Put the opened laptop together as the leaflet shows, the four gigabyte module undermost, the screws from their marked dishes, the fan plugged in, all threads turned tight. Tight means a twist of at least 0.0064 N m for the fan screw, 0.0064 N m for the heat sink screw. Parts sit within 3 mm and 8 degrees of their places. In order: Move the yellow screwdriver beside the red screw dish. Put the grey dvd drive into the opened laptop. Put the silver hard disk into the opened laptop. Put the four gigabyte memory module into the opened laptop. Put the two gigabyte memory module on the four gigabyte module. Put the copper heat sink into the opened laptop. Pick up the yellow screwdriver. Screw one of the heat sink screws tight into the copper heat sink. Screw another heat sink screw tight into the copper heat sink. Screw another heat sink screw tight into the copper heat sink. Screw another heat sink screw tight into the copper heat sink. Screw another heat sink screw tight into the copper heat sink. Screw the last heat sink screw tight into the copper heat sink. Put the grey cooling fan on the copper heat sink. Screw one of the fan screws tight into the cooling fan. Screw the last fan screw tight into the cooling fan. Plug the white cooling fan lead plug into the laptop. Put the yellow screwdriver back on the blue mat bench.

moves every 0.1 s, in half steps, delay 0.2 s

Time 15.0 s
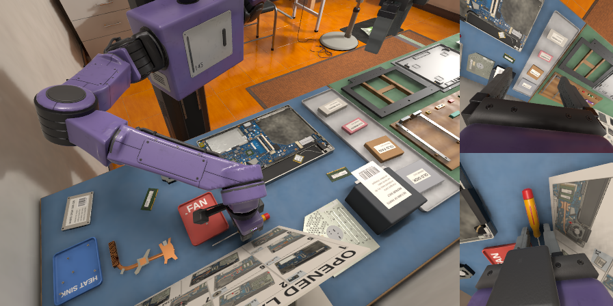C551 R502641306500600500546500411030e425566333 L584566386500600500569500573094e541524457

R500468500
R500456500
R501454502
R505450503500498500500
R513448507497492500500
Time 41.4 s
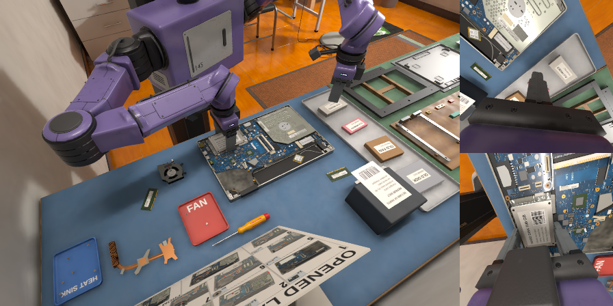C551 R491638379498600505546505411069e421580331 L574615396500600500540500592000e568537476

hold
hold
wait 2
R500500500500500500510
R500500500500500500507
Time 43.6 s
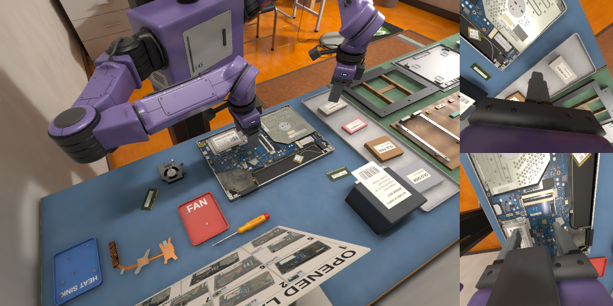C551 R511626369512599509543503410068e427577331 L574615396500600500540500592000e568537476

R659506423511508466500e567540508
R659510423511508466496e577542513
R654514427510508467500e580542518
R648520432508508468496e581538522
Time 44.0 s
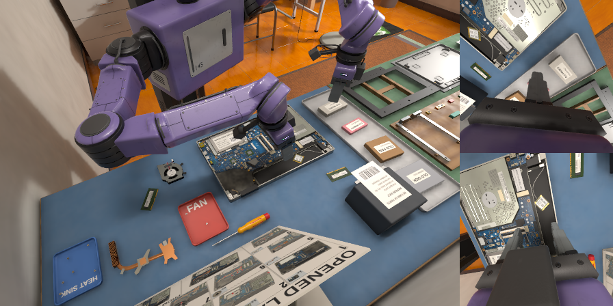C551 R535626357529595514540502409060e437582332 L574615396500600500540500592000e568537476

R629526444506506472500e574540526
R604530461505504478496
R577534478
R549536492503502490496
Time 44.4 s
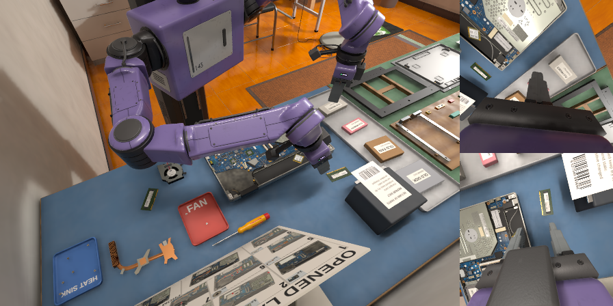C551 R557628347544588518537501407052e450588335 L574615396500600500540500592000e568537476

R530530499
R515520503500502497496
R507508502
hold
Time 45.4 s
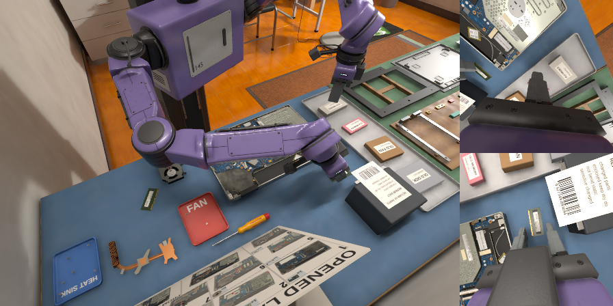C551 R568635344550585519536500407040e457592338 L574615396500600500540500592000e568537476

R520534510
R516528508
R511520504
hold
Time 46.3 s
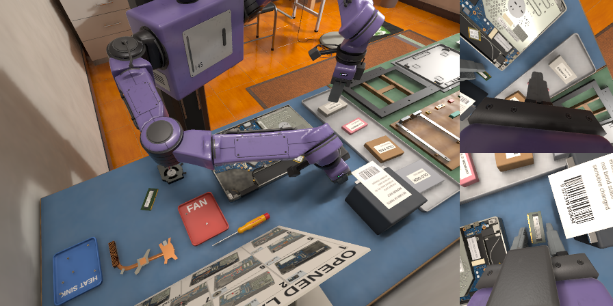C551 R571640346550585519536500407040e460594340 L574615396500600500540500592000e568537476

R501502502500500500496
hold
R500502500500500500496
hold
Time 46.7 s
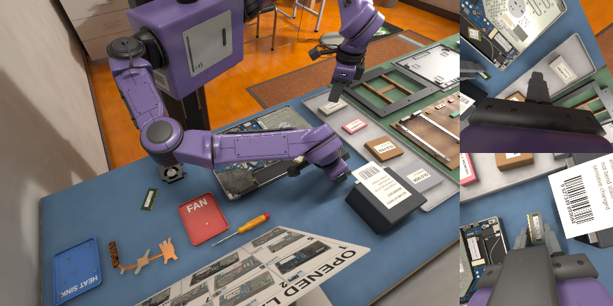C551 R571640346550585519536500407032e460594340 L574615396500600500540500592000e568537476

R500502500500500500496
hold
R494494499
R486478496e487498493
R464462500501512504500
R439450510502530509500
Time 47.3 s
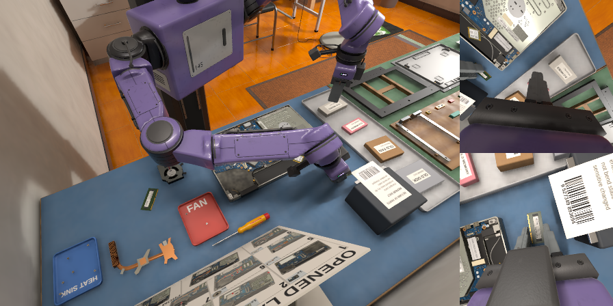C551 R571640346550585519536500407029e460594340 L574615396500600500540500592000e568537476

R411450527503552513500
R394456543504570518500e423446467
R382464554504584518500e425446473
R377472561504594515500e438442480
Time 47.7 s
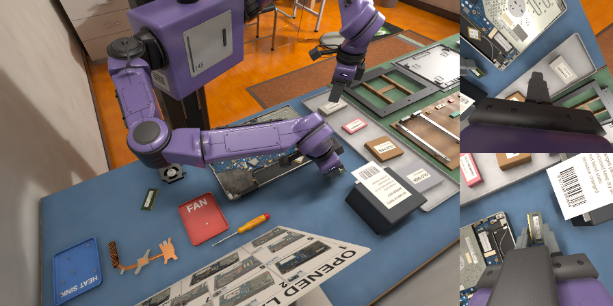C551 R564634347549586514525501403029e453590336 L574615396500600500540500592000e568537476

R376478565502600509500e449444487
R374484566501602504500e461440493
R375488568499604498500e478440497
R375492568497604492500e494438502
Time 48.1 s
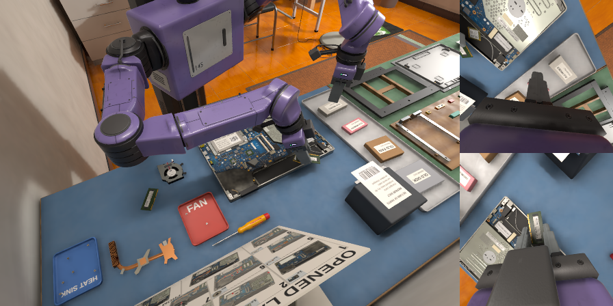C551 R546629355544590494479503402029e443582332 L574615396500600500540500592000e568537476

R383498564494598487500e511442507
R393506561494590482500e527446512
R413516548492572483500e536460513
R440524534494550487500e536476513
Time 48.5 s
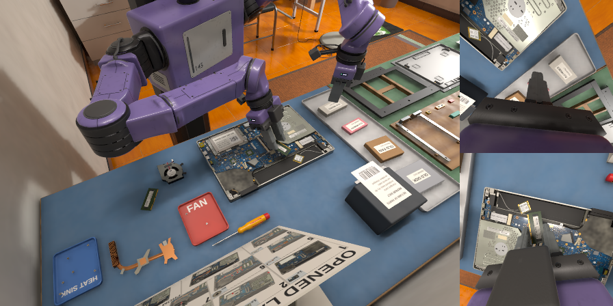C551 R528628366536588471432504427029e440573332 L574615396500600500540500592000e568537476

R466530519497530492500
R483532508
R492528503
hold
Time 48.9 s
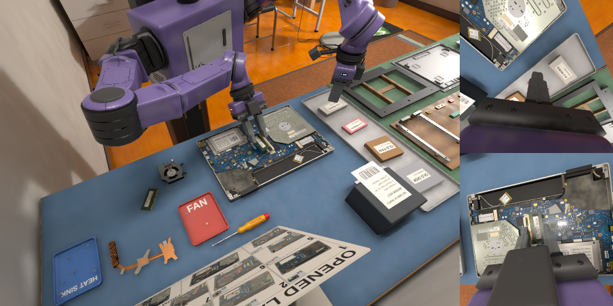C551 R517631372532585457413508452029e445568334 L574615396500600500540500592000e568537476

hold
hold
hold
hold
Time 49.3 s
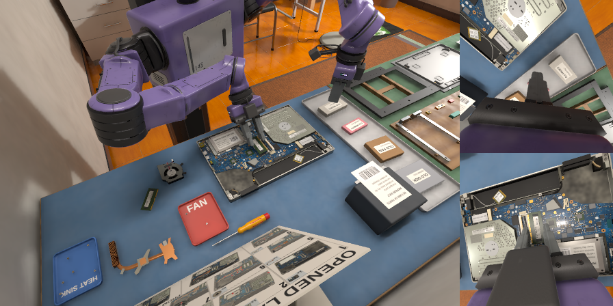C551 R516634373531584456411509454029e446569334 L574615396500600500540500592000e568537476

R500504500
R502508499
R500510497
R500510497
R500510500
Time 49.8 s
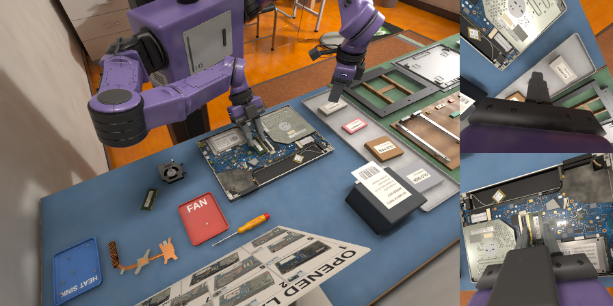C551 R516635373531584456411509454029e446569334 L574615396500600500540500592000e568537476

R500510500
R500510500
R500508500
R500500500
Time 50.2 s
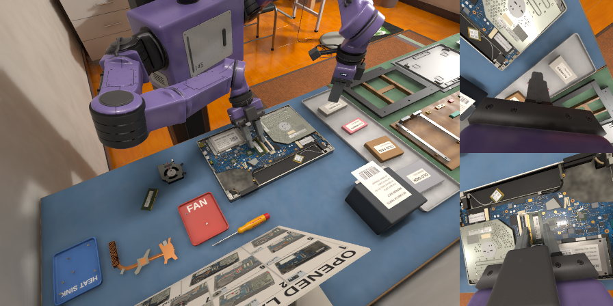C551 R516636373531584456411509454029e446570334 L574615396500600500540500592000e568537476

hold
hold
hold
hold
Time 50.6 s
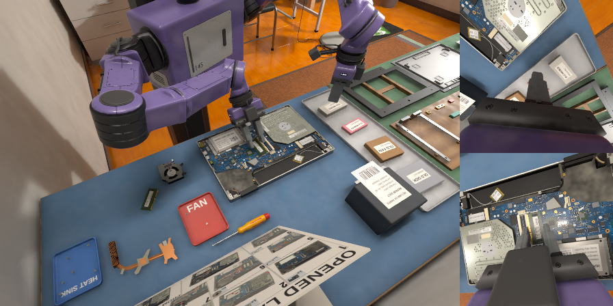C551 R516636373531584456411509454029e447570334 L574615396500600500540500592000e568537476

hold
R500500500500500500510
R499500498500500500506
hold
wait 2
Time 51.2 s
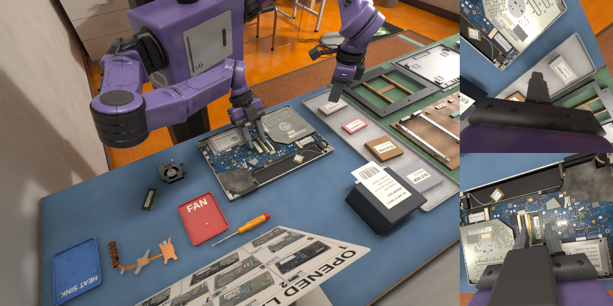C551 R516636373531584456411509454035e447570334 L574615396500600500540500592000e568537476

R500496500
R500492500
R500486500
R500482500502500503485
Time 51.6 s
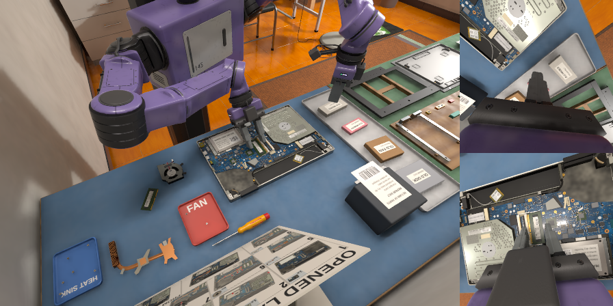C551 R516636372531584456411509454035e446570334 L574615396500600500540500592000e568537476

R502490499524498517500
R503498495547498534470e467514490
R505506493570496550500
R505510493579496555500e484532492
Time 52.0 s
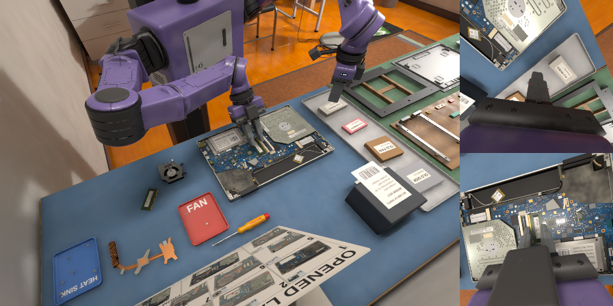C551 R516634372527588460411507455005e445569334 L574615396500600500540500592000e568537476

R505508496565496543500e498524497
R503506500e504520499
R501508502
R498510501
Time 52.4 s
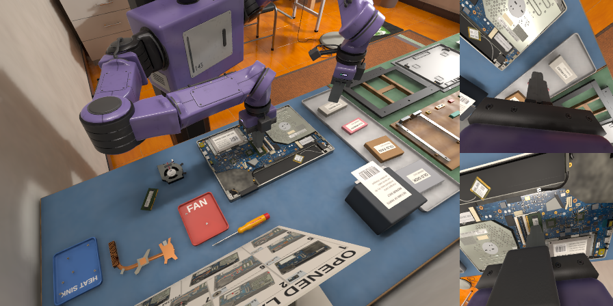C551 R516636371503600496411500455000e442572333 L574615395500600500540500592000e568537476

R500514500
R500518500
R500518500
R500518500
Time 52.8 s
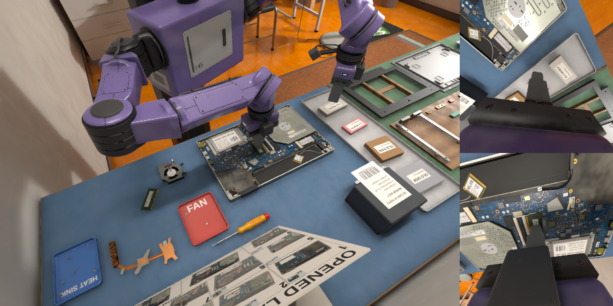C551 R516637371500600500411500454000e442574333 L574615396500600500540500592000e568537476

R500522500
R500526500
hold
hold
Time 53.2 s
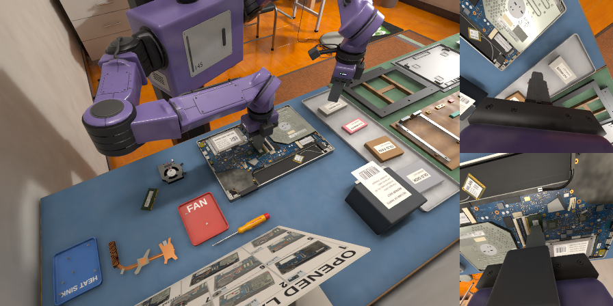C551 R516638371501600500411501454000e442575333 L574614396500600500540500592000e568537476

hold
R500528500
R500530500
hold
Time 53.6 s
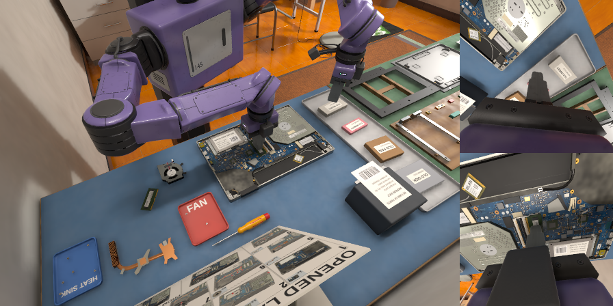C551 R516638371501600500411501454000e442575333 L574615396500600500540500592000e568537476

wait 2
R500518500
R500506500
R500490500e501494502
R500476500e498488501
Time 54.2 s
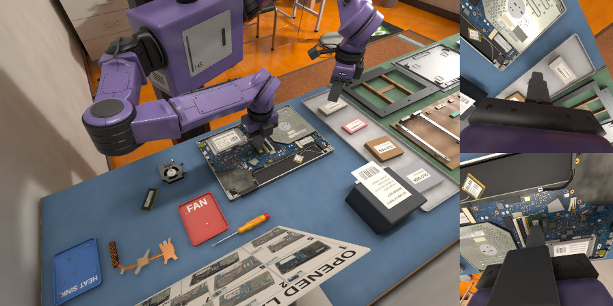C551 R516638371501600500411501454000e442575333 L574614396500600500540500592000e568537476

R500464500e498488501
R497460500
R486462496500504500500
R470464485500506500510
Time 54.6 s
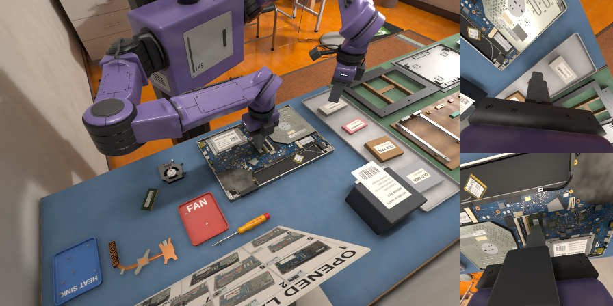C551 R517636371500600500411500454000e442573333 L574615396500600500540500592000e568537476

R445466469500512500508
R419468455500518500505e401488494
R391474443500524500500e372498499
R374478434500528500511e348510508
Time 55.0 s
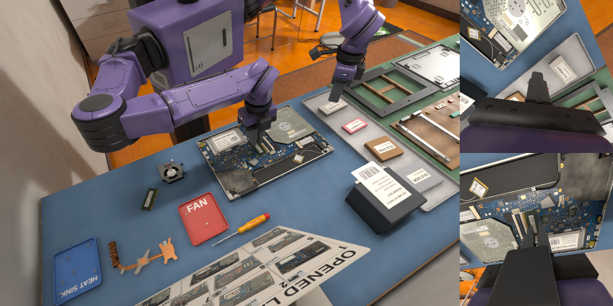C551 R513630370500600500410500456010e438570332 L574615396500600500540500592000e568537476

R362484428501530502500e336518522
R358490426500532503506e329528535
R357496425500532503500e332538551
R357498425500532503507e337546567
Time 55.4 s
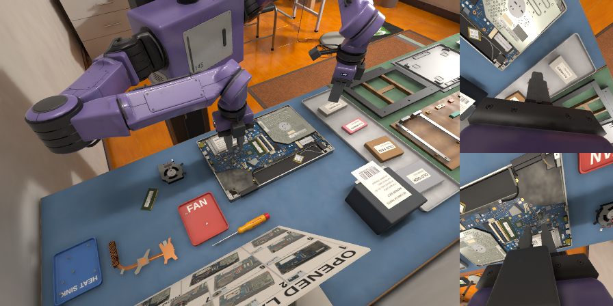C551 R496626360501600500405501469022e416571333 L574615396500600500540500592000e568537476

R357502425500532503500
R355506426500532503505
R355510426501532502500
R358512426501530502500
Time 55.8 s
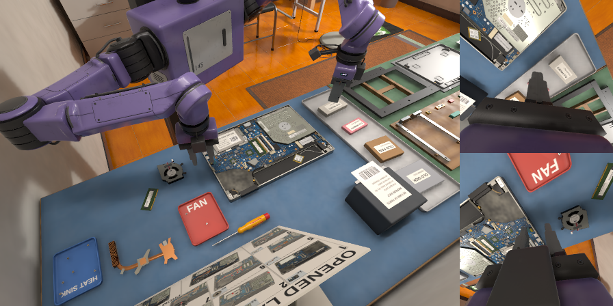C551 R474625348501600500401501485035e390577342 L574615396500600500540500592000e568537476

R365518428498530501500
R375522435498526501500
R398530448500522503500
R425536463500516503500
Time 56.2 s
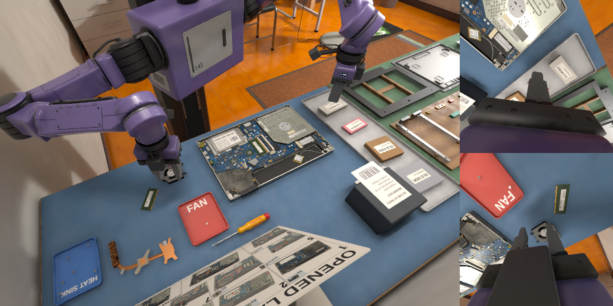C551 R453627337501600501400501501040e372586358 L574615396500600500540500592000e568537476

R453540476
R477538487
R491528495
hold
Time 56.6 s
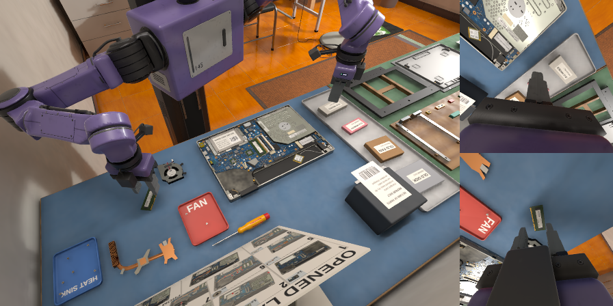C551 R439632330500600500401500511040e366590368 L574615396500600500540500592000e568537476

hold
hold
hold
R503514500
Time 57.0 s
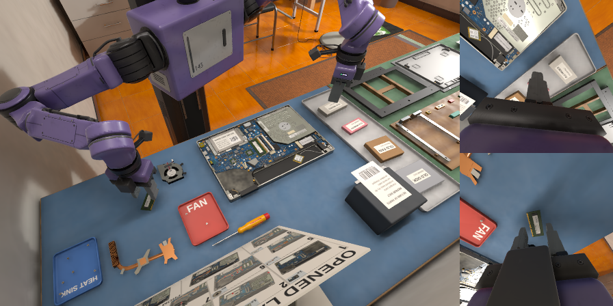C551 R438635330500600500401500512040e365591369 L574615396500600500540500592000e568537476

R503530500
R503540500
R500540500
R500528500
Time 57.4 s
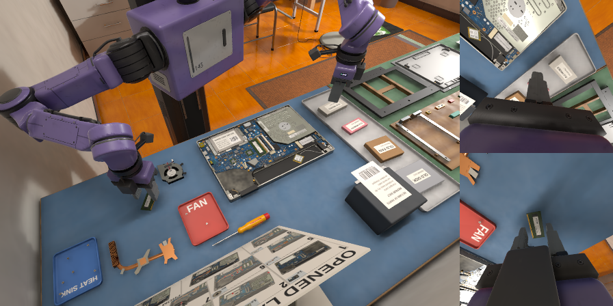C551 R439638330500600500401500512040e365591369 L574615396500600500540500592000e568537476

hold
hold
hold
hold
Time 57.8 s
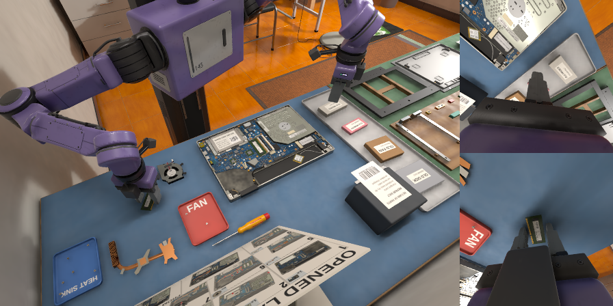C551 R439642330500600500401500512040e365592370 L574615396500600500540500592000e568537476

R500500500500500500496
hold
hold
R500500500500500500496
hold
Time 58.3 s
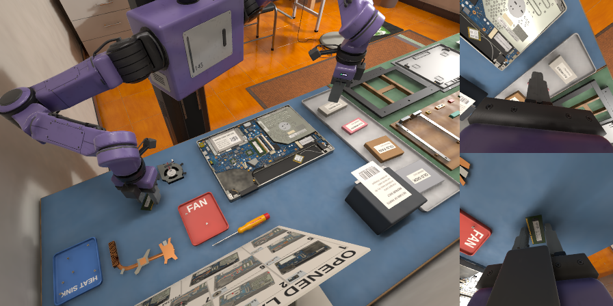C551 R439642330500600500401500512036e365592370 L574615396500600500540500592000e568537476

R500500500500500500496
hold
R500500500500500500496
hold
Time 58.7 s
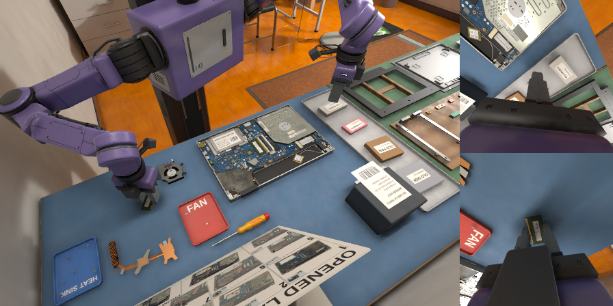C551 R439642330500600500401500512029e365592370 L574615396500600500540500592000e568537476

hold
R500496500
R502480503
R511462507500498500500
R539448520502492499500
R570444537502486499500
R600452553500480497500
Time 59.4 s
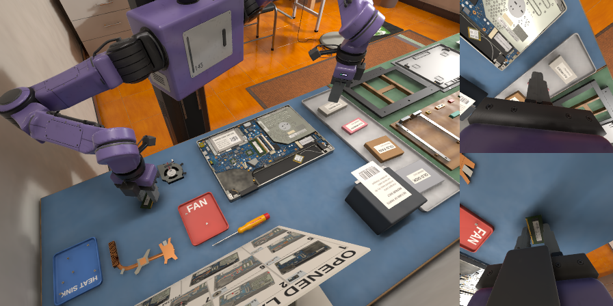C551 R439639330500600500401500512029e365591369 L574615396500600500540500592000e568537476

R620462566502476496500
R630470571502472496500
R632476574503472495500
R634480573501472494500
